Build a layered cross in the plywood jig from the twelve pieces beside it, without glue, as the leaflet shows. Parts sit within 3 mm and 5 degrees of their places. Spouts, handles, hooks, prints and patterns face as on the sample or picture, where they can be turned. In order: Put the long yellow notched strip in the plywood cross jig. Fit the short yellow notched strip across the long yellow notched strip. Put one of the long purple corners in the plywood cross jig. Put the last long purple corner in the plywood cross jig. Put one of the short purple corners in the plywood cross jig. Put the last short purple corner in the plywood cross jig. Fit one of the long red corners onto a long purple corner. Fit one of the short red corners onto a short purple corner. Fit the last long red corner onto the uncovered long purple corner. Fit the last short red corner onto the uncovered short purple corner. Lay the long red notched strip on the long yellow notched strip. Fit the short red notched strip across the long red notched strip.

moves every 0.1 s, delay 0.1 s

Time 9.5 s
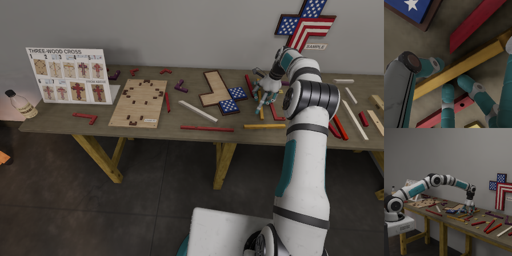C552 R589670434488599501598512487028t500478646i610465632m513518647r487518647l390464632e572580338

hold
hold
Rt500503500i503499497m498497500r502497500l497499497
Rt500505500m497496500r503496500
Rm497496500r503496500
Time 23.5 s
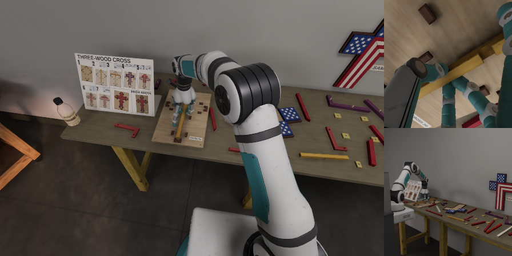C552 R490666409498600499599501485010t500487646i589471645m507511645r494511646l411471645e526560323

R500504499
R500503499r509472480
R501503499
R501502499
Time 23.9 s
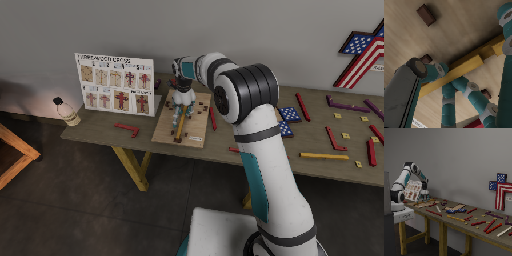C552 R490668409498600499599501485010t500487646i589471645m507511645r494511646l411471645e526560324

hold
hold
Rt500522485m493485490r509483488
Rt500506497m499496498r501495498
Rt500499500m501500500r499500500
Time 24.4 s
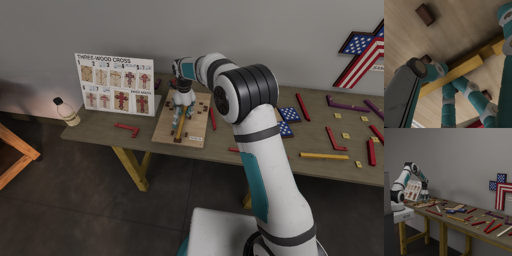C552 R490668409498600499599501485010t500486646i589471645m507511645r494511646l411471645e526561324

Rr499500500
Rt500500499m500500499r499500499
Rt500500499m501500499r499500499
Rt500499499m501501499r499501499
hold
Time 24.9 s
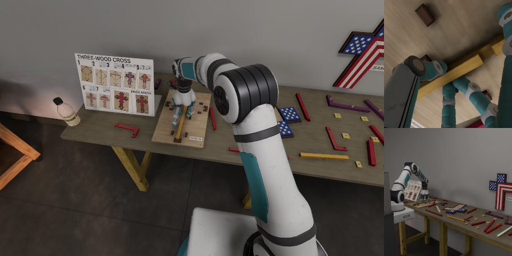C552 R490668409498600499599501485016t500484646i589471645m508513645r492513646l411471645e526561324

Rt500499500m501500500
hold
hold
R501489499t500501500
R503478499
